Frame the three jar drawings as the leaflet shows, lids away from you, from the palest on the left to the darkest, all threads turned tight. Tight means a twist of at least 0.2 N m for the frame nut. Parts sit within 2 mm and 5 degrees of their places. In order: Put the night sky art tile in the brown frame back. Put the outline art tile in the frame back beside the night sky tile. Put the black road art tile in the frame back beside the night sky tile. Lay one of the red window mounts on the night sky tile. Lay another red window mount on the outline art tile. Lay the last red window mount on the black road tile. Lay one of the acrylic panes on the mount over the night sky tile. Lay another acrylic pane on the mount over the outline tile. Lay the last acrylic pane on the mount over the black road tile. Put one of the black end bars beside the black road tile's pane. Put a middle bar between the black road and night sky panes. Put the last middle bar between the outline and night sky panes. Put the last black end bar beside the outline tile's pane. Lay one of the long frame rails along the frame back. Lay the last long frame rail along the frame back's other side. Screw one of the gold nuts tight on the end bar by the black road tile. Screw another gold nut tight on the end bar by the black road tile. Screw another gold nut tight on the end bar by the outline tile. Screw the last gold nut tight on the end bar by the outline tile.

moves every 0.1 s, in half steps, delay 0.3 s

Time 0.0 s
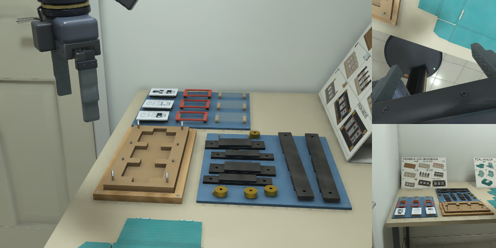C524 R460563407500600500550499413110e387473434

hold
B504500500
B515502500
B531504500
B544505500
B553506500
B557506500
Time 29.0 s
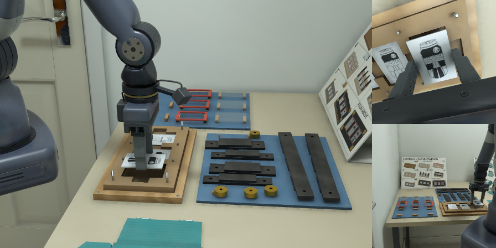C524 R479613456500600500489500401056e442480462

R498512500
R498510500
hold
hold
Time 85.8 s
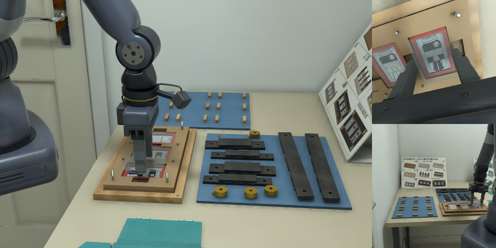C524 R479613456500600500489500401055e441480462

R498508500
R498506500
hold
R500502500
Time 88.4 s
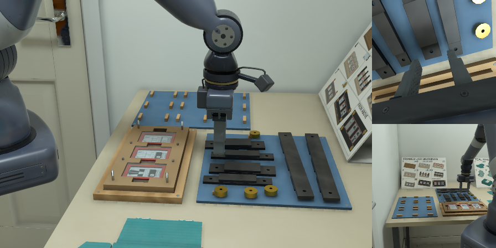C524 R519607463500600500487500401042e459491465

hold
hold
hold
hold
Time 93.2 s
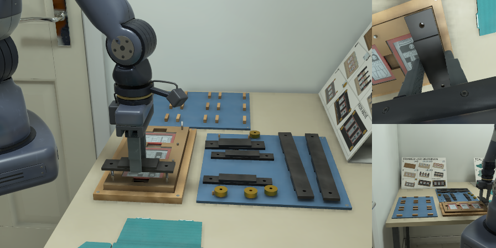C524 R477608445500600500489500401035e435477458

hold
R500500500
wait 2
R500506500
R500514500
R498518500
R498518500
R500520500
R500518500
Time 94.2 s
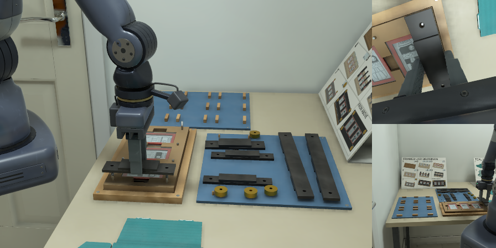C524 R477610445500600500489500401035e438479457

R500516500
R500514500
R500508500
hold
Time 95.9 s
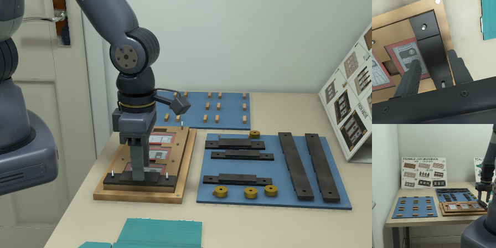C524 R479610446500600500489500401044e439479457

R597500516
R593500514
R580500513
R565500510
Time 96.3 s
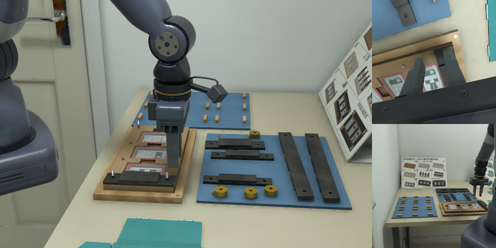C524 R497607448499600500489500401032e446483459

R549500509
R531500504
R517500503
R504500501
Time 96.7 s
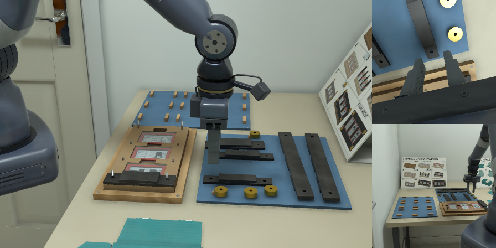C524 R516607451499600500489500401032e457490460

hold
hold
hold
hold
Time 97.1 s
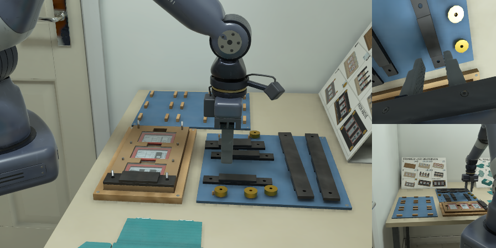C524 R519607452500600500489500401032e459491460

R498498498
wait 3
R506508499
R514520499
R524534497
R526544497
R518542498
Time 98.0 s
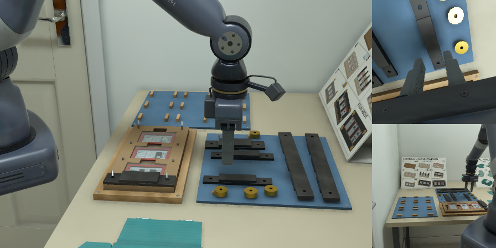C524 R520609452500600500489500401032e460493460

R506532501
R498522500
R498514500
hold
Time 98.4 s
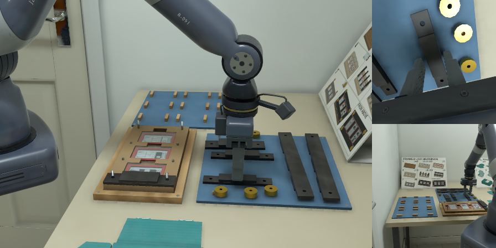C524 R524617451499600500489500401032e466498459

hold
hold
R498498500500500500488
hold
hold
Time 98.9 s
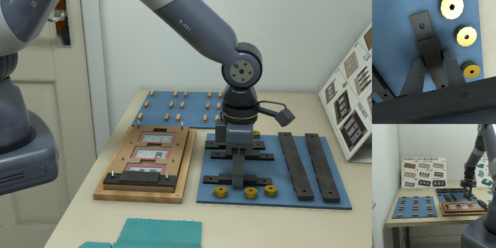C524 R524620451500600500489500401032e468500459

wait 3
R498494498
R498484498
R496466501
R493448504
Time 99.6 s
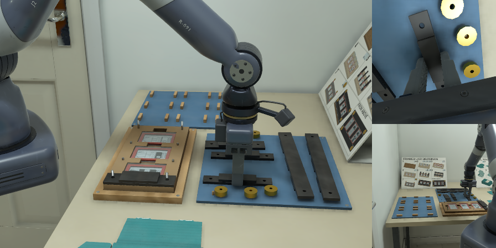C524 R524620451500600500489500401024e468500459

R475442509
R452448516
R431466522
R414484527
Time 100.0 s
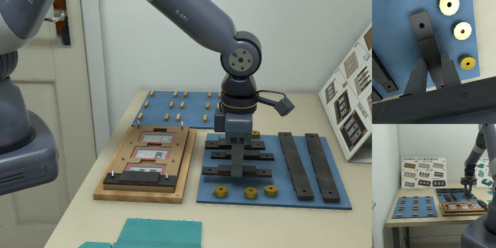C524 R524613452500600500489500401024e464496459

R406494531
R404498531
R404500531
R410502530
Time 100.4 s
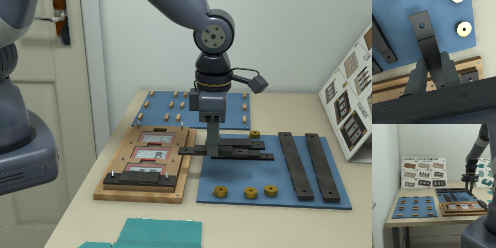C524 R507606457500600500489500401024e449484463

R423504525
R437506521
R456510513
R475512507
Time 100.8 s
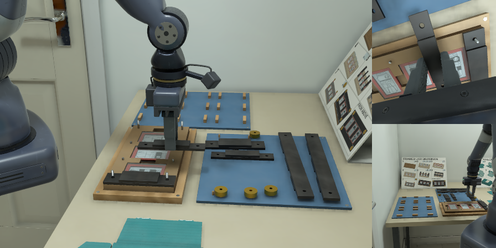C524 R490606463500600500489500401024e441479466

R489510504
hold
hold
hold
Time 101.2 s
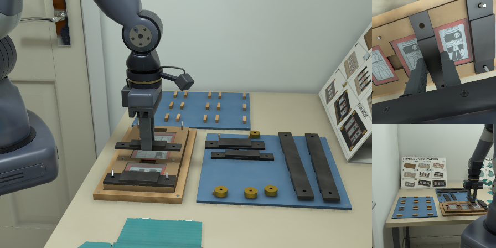C524 R480608466500600500489500401024e437477467

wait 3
R502500498
hold
R500500500
hold
hold
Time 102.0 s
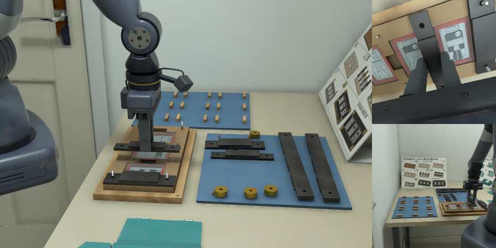C524 R480609466500600500489500401024e437478467

R498508500
R498518498
R500524498
R500526500
R498522500
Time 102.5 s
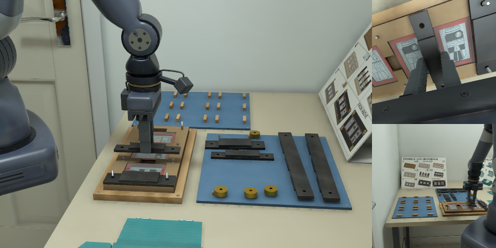C524 R479611466500600500489500401024e439478467

R498514500
R500506500
hold
hold
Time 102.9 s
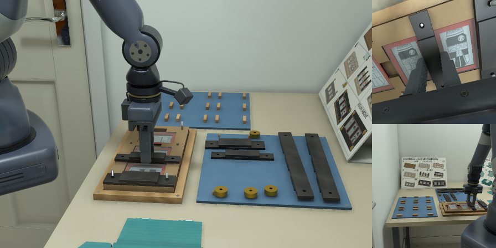C524 R479615466499600500489500401024e443480467

R500502500500500498510
R500502500500500498509
hold
hold
R500492498
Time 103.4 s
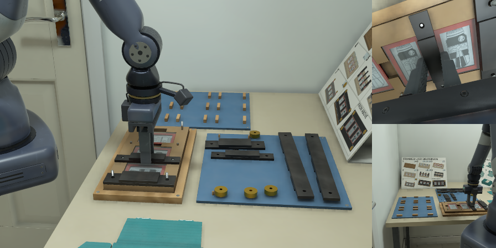C524 R479615466500600500489500401024e444481467

R500482498
R507470503
R522462506
R547466513
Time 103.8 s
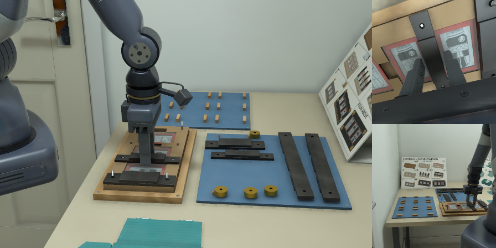C524 R479615466500600500489500401033e442480467

R575480520
R595492526
R601498527
R603500527
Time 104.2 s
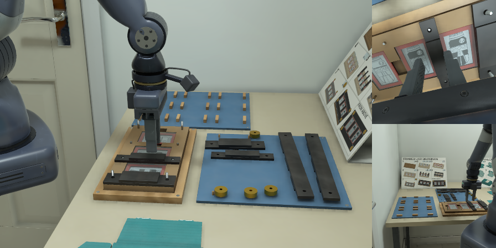C524 R484608467501600500489500401033e439479468

R601500525
R588500523
R571500521500498500500
R552500514
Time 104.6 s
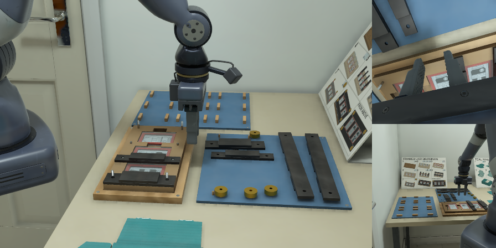C524 R506607473500600500489500401033e451485470

R532498508
R515498503
R504500501
hold
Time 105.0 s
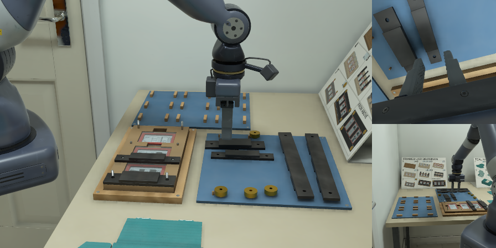C524 R522607478499600500490499401033e460492473

hold
hold
hold
hold
R498498498
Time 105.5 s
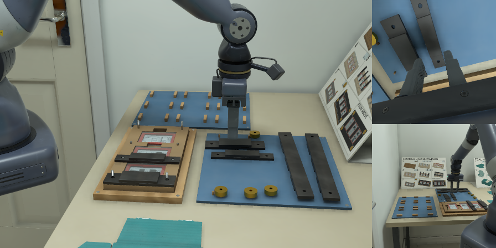C524 R524607478500600500490500401033e461493473

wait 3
R506508499
R516518499
R524534497
R526546497
R518544497
R506532499
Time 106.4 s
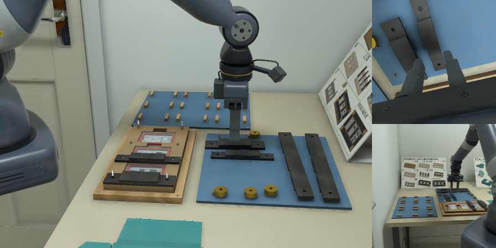C524 R526609478500600500490500401033e463495473

R498520498
R498512498
R498504500
R498500500
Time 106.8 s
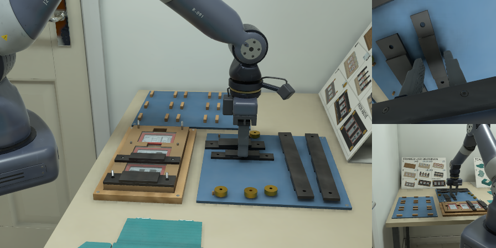C524 R530619478500600500490500401033e470502473

hold
hold
R500500498500500500487
hold
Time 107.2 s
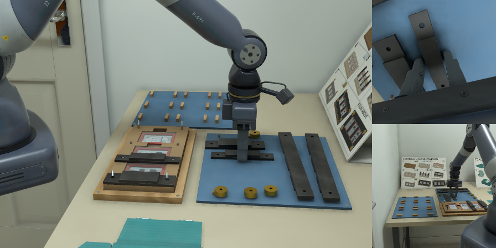C524 R530620478500600500490500401033e470502473

R498498500
hold
hold
hold
R500494498
